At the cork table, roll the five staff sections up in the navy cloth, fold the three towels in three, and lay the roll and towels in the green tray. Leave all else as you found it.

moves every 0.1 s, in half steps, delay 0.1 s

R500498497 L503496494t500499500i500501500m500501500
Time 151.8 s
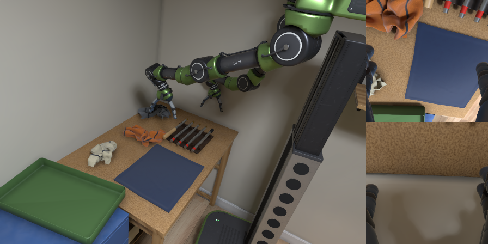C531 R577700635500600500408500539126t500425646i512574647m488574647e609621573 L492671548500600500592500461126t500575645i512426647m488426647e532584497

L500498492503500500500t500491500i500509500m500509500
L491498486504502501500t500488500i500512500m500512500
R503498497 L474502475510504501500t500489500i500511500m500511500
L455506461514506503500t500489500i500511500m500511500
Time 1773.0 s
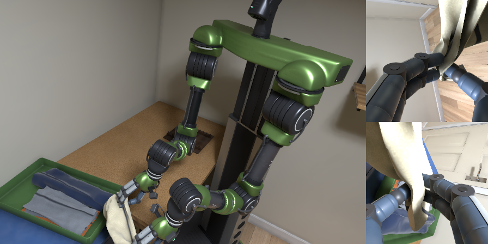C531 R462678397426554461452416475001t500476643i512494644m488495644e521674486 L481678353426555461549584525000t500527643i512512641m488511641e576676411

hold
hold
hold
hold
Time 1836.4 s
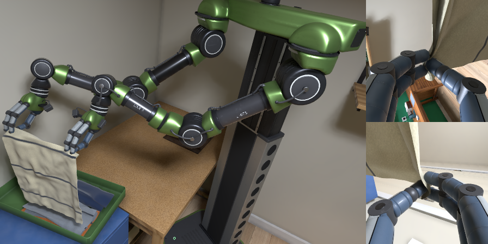C531 R366631426467547418482412456000t500493646i512505647m488504646e460613491 L423631407462547420517588543000t500507646i512494647m488495647e522618433

L504498499
R506496497 L507496496
hold
hold
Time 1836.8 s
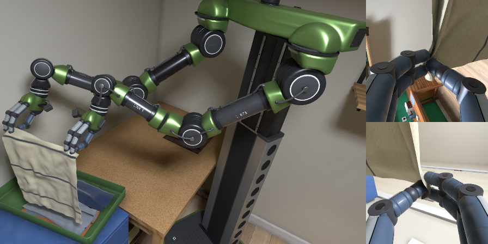C531 R366631426467547418482412456000t500493646i512505647m488504646e460613491 L423631406462547420517588543000t500507646i512494647m488495647e522619433

hold
hold
hold
hold
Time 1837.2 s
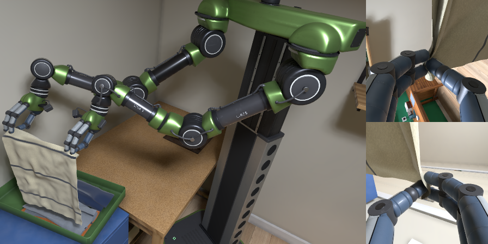C531 R366631426467547418482412456000t500493646i512505647m488504646e460613491 L423631406462547420517588543000t500507646i512494647m488495647e522619433

Re494500497 Le493502499
R504496499e492508497 L504496499e492508500
Re490514496 Le489516500
R504494499e487520496 Le486520500
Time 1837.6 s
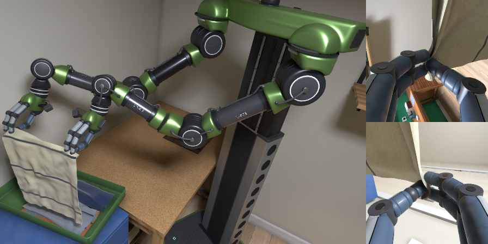C531 R366631426467547418482412456000t500493646i512505647m488504646e460614491 L423631406462547420517588543000t500507646i512494647m488495647e522619433

Re487522496 Le486524500
Re486524497 Le483526500
Re486522497 Le483524500
R504498501e487520496 L506498500e484522501
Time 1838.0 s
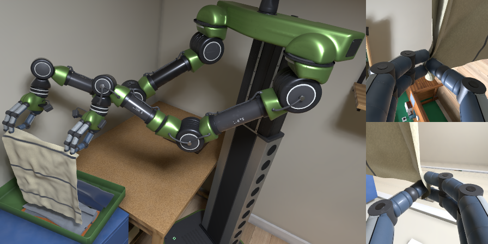C531 R366631426467547418482412456000t500493646i512505647m488504646e459618490 L423631406462547420517588543000t500507646i512494647m488495647e520624433

Re489516497 Le486516500
R503498500
hold
hold
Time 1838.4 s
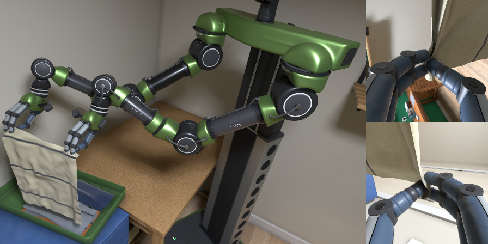C531 R366631426467547418482412456000t500493646i512505647m488504646e457622490 L423631406462547420517588543000t500507646i512494647m488495647e518628433

hold
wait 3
Re496500499 Le496500499
R504504499 L504506499
R504518499e496518499 L504520499e496518499
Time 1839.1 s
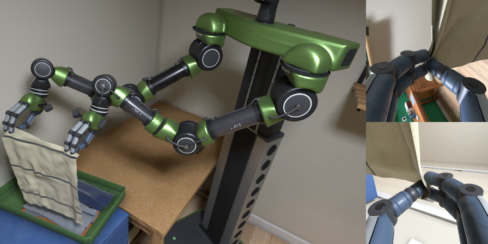C531 R366631426467547418482412456000t500493646i512505647m488504646e457623490 L423631406462547420517588543000t500507646i512494647m488495647e518628433

R504536499e497532500 L503538500e497534497
R504554501e499548501 L503554500e499548499
R503558500e499550501 L503558500e499550499
R503554500e497548500 L504554499e499550499
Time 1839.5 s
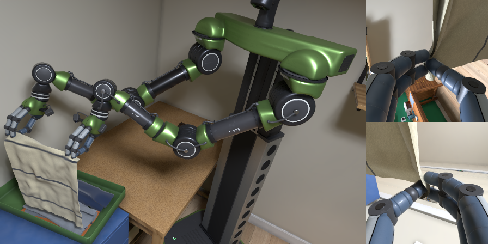C531 R366636426467547418482412456000t500493646i512505647m488504646e457628490 L423636406462547420517588543000t500507646i512494647m488495647e518633433

R503548500e497546500 L504548499e496548499
R506534500e493540499 L504534499e493542499
hold
hold
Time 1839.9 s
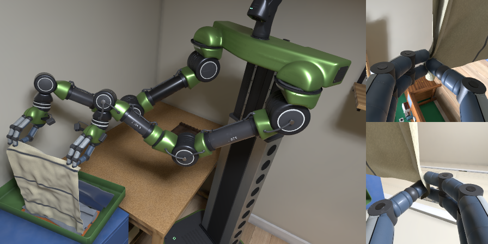C531 R366646426467547418482412456000t500493646i512505647m488504646e457638490 L423646406462547420517588543000t500507646i512494647m488495647e518644433

hold
L506500500
hold
hold
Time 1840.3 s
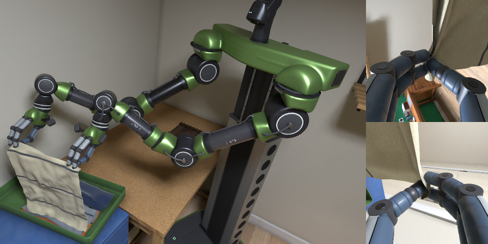C531 R366646426467547418482412456000t500493646i512505647m488504646e457638490 L423646406462547420517588543000t500507646i512494647m488495647e518644433

hold
hold
R503498500
hold
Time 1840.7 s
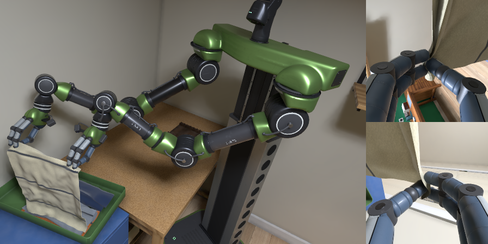C531 R366646426467547418482412456000t500493646i512505647m488504646e457638490 L423646406462547420517588543000t500507646i512494647m488495647e518644433

R503500500 L504500501
R504502501 L504504501501500499500
R504508504503498500500 L506510506504500499500
R506516508504498499500 L506516508506500497500
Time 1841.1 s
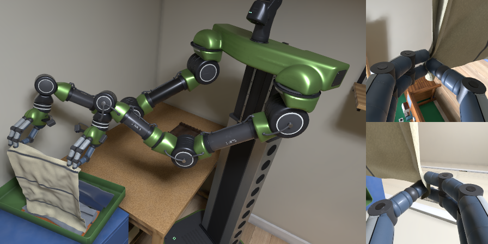C531 R366646426467547418482412456000t500493646i512505647m488504646e457638490 L423647406462547420517588543000t500507646i512494647m488495647e518644433

R506520514506498497500 L509520514506500497500
R509522520506500497500 L509522520506500497500
R511522523 L510522524
R513522527504500499500 L511522525504500499500
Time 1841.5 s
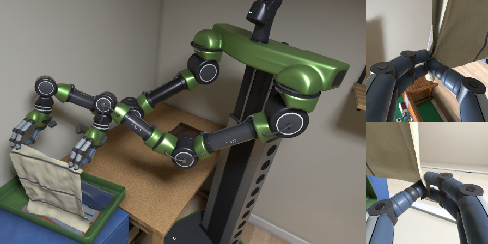C531 R366650428468550419482413454000t500493646i512505647m488504646e457639490 L424650409463550422519587546000t500507646i512494647m488495647e519644434

R513522527504500499500 L514522525
R513520527504500499500 L514522525504500499500
R513520527 L513522527
R511520525503500500500 L513522527504500499500
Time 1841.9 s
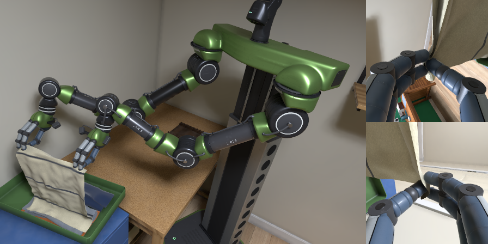C531 R368654433469552420481415452000t500493646i512505647m488504646e459642492 L425654413463552423520586548000t500507646i512494647m488495647e520646435

R511522525504500499500 L513522527
R513522527 L511522525504500499500
R513520527504500499500 L513520524
R513520527 L514522525504500499500
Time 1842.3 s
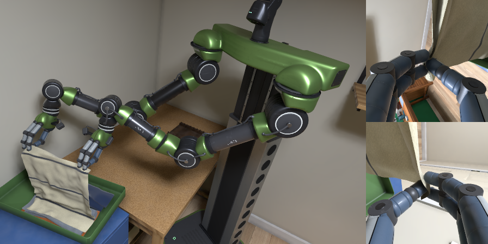C531 R370658437469554422480416450000t500493646i512505647m488504646e461646494 L427658418464554424520584550000t500507646i512494647m488495647e522648437

R513520527503500500500 L513522527
R513522527503500500500 L513522527504500499500
R513522527504500499500 L513520527
R511522525 L513520527504500499500
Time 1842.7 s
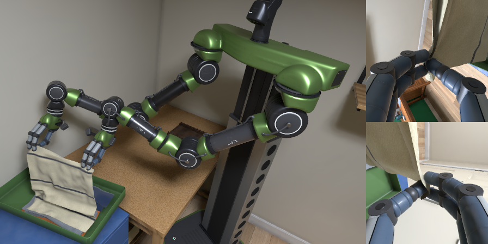C531 R371662442469555422480417449000t500493646i512505647m488504646e463649497 L428662423464555425521583551000t500507646i512494647m488495647e523649439

R511520525504500499500 L513522527
R511520525 L513522527504500499500
R513520527504500499500 L513522527
R513520527 L514522525504500499500
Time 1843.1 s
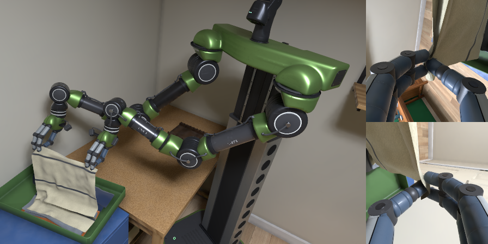C531 R373667447470557424479418447000t500493646i512505647m488504646e465652499 L430667428465557426522582553000t500507646i512494647m488495647e525651441

R513520527504500499500 L514522525
R513522527 L511520525503500500500
R510520524503500500500 L510518524503500500500
R509518523503500500500 L510518521504500499500
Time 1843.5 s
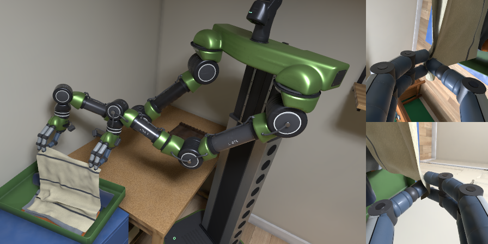C531 R375670451470559425478419445000t500493646i512505647m488504646e467654501 L432670432465559427522581554000t500507646i512494647m488495647e526652442

R509512517 L510514516
R507508513 L509510511
hold
hold
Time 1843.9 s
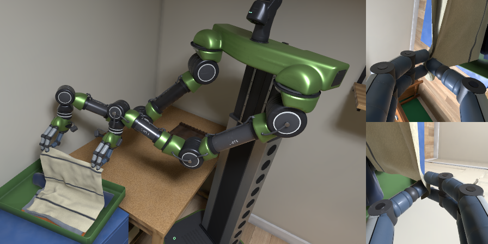C531 R376673455470560426478420445000t500493646i512505647m488504646e468656502 L433673435466560428523580556000t500507646i512494647m488495647e527652443

R503498500
hold
hold
hold
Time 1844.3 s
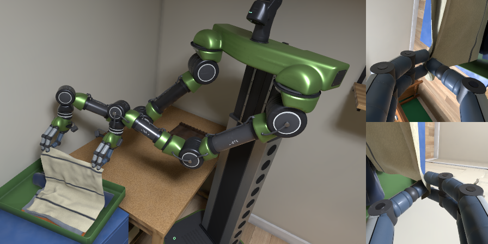C531 R376673455470560426478420444000t500493646i512505647m488504646e468656503 L433673435466560428523580556000t500507646i512494647m488495647e527652443

hold
hold
hold
hold
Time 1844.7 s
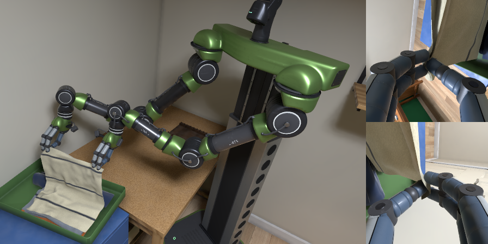C531 R376674455470560426478420444000t500493646i512505647m488504646e468656503 L433673435466560428523580556000t500507646i512494647m488495647e527652443

hold
hold
hold
hold
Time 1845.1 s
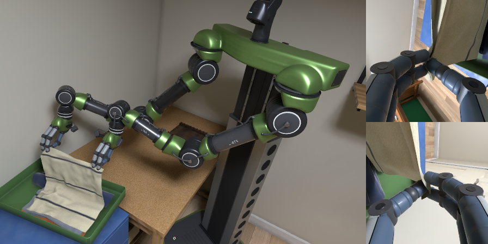C531 R376674455470560426478420444000t500493646i512505647m488504646e468656503 L433673435466560428523580556000t500507646i512494647m488495647e527652443

R503496500
Re493504499 L504496501e496506501
Re489512497 Le493514501
Re486520497 L503498500e490522501
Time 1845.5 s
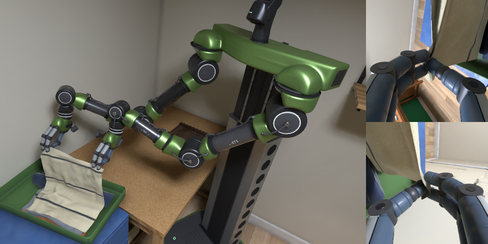C531 R376673455470560426478420444000t500493646i512505647m488504646e468656503 L433673435466560428523580556000t500507646i512494647m488495647e527653443

R503498500e486520497 Le490522501
Re489514497
hold
hold
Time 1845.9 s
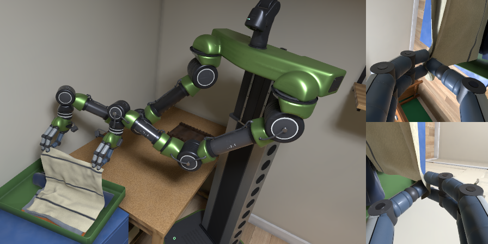C531 R376674455470560426478420444000t500493646i512505647m488504646e467660502 L433673436466560428523580556000t500507646i512494647m488495647e526657443

hold
hold
hold
hold
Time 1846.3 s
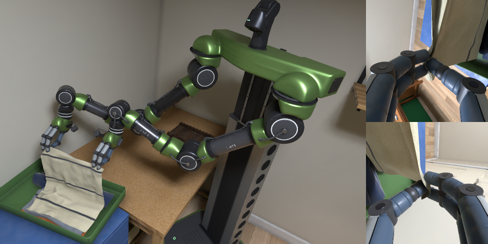C531 R376674455470560426478420444000t500493646i512505647m488504646e467660502 L433673436466560428523580556000t500507646i512494647m488495647e526657443

R501500496 L503502497
R501502493 L503504494
R499506487 L501508487
R498510482 L498512482503500500500
R496516476 L496516476
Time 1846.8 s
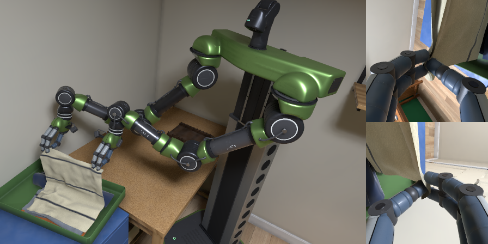C531 R375674454470560426478420444000t500493646i512505647m488504646e466660502 L433674435466560428523580556000t500507646i512494647m488495647e526657443

R496518473501500499500 L494518472504500499500
R493520470 L493520470504500499500
R493520470 L493520470
R493522470 L493522470503500500500
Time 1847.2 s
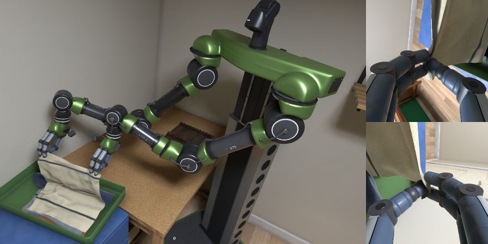C531 R374678449471560426477420444000t500493646i512505647m488504646e466659499 L431678430466562429524578558000t500507646i512494647m488495647e525657440

R494522472 L494522469503500500500
R494520472 L494520469504500499500
R494520472501500501500 L494520469504500499500
R493520470 L494520469504500499500
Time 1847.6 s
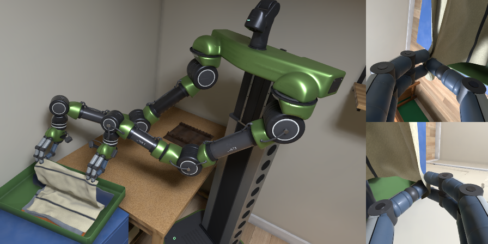C531 R372682445471560426477420444000t500493646i512505647m488504646e465658498 L429682425467563430524577559000t500507646i512494647m488495647e525658437

R493520470 L493522470504500499500
R493520470 L493522470
R494520472 L493520470503500500500
R494520472 L493520470504500499500
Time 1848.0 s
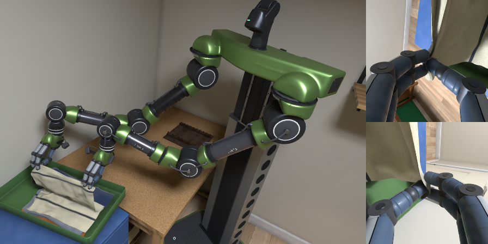C531 R370686440471561426478421444000t500493646i512505647m488504646e464656495 L428686420467565432524576561000t500507646i512494647m488495647e525658435

R494520472 L494520469
R493520470 L494520469504500499500
R493522470 L493520470
R494520472 L493520470504500501500
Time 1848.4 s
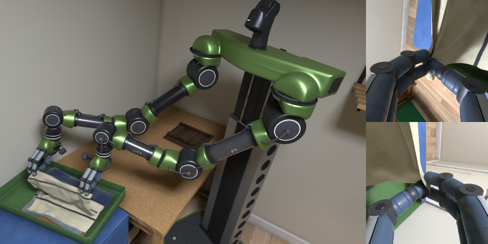C531 R369690435471561426478421444000t500493646i512505647m488504646e463654493 L426690415468567433525574562000t500507646i512494647m488495647e524657432

R496520470 L493522470504500499500
R496520470501500499500 L496522470504500499500
R496520470 L494520469
R493518470 L494520469503500500500
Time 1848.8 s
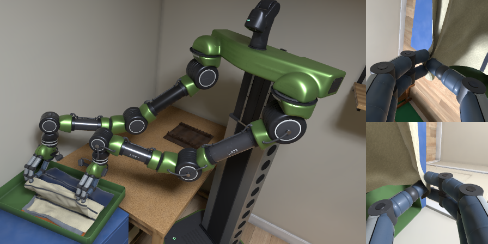C531 R367694430471561426477421443000t500493646i512505647m488504646e461650490 L424694410469569434526573564000t500507646i512494647m488495647e523656429

R494520472 L493520470504502499500
R494520472 L493520470
R494520472501502501500 L494520469504500499500
R494518472 L494518472
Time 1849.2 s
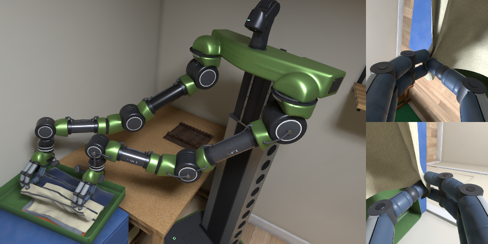C531 R365698425471561426477421443000t500493646i512505647m488504646e459645487 L422697405469570436527571565000t500507646i512494647m488495647e522655426

R496516476 L496516476503500500500
R500510483 L498512482503500500500
R501504490 L500508489
R506502497501500499500 L503506497503500500500
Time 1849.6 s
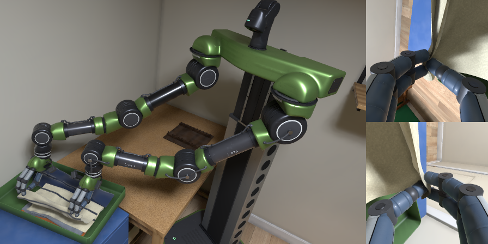C531 R364701420470562427477421443000t500493646i512505647m488504646e455637483 L421701400469571437527570566000t500507646i512494647m488495647e520654424

R507502504503500500500 L506506503503500500500
R511508511504500499500 L507508510504500499500
R511512517507500499500 L509512514508500497500
R511516523510500496500 L510516521510500496500
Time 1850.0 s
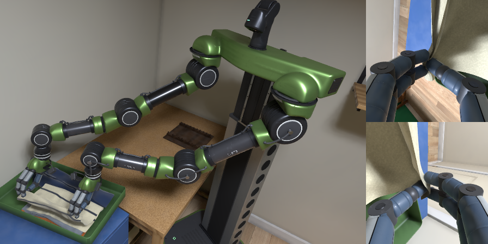C531 R364703420471563428476422442000t500493646i512505647m488504646e455637483 L421702401470572438527569567000t500507646i512494647m488495647e520654424

R514518525510500496500 L511520523513500496500
R514518528511500497500 L513522527513500496500
R517520531513500496500 L513522527514500494500
R517518531513500496500 L514520528513500496500
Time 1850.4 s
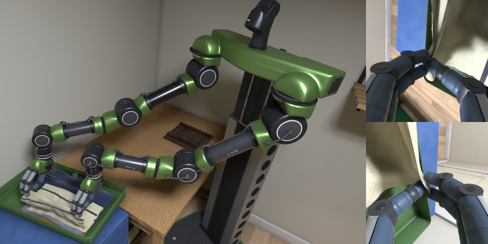C531 R365706424472567431475426438000t500493646i512505647m488504646e455637484 L422706405472577443528564572000t500507646i512495647m488495647e520654424

R516516530511500494500 L514518528513500496500
R516516530513500496500 L514520528513500496500
R516514530513500496500 L513518530513500496500
R516514532513500496500 L513518530513500496500
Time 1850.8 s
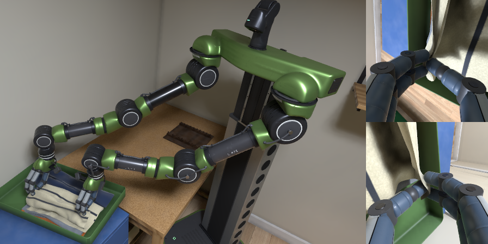C531 R367710429475573436473431433000t500493646i512505647m488504646e455638485 L424710410474582449530557576000t500507646i512495647m488495647e521654424

R516514532511500494500 L513516530513500496500
R517514531510500496500 L514514528511500494500
R516512527510500496500 L513512524510502496500
R513508521 L510508518508502497500
